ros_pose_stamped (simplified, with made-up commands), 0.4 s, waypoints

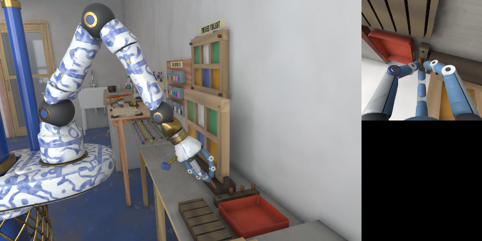R 512 -225 904, 50 -20 -84, 38 92 1, 8, tips 0 -11 146, 11 6 146, -10 6 146. Base. Camera 231 -914 1263, 27 94 -22, 96 -29 -4
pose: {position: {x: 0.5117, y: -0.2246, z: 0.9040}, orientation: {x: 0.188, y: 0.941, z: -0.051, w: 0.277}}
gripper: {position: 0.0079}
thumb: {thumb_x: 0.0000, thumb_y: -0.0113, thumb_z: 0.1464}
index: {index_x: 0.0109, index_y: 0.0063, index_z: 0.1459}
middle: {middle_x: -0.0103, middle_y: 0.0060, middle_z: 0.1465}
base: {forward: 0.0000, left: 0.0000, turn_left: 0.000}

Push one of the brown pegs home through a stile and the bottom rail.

pose: {position: {x: 0.5107, y: -0.2139, z: 0.8980}, orientation: {x: 0.066, y: 0.925, z: -0.094, w: 0.362}}
gripper: {position: 0.0000}
thumb: {thumb_x: 0.0000, thumb_y: 0.0027, thumb_z: 0.1389}
index: {index_x: -0.0048, index_y: -0.0026, index_z: 0.1358}
middle: {middle_x: 0.0075, middle_y: -0.0041, middle_z: 0.1349}
base: {forward: 0.0000, left: -0.0002, turn_left: 0.000}
